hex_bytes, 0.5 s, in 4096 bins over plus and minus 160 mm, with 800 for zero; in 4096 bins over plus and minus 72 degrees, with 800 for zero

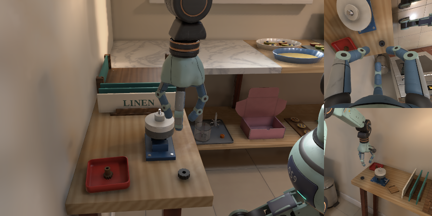R 46 302 524, -1 100 1, 79 1 -61, 44, tips 0 -30 146, 26 15 147, -26 15 146. Base. Camera 456, 1 47 88, 100 -1 0

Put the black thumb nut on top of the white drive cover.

77792CBC1800800800AF4800800800800800800800800800800800800
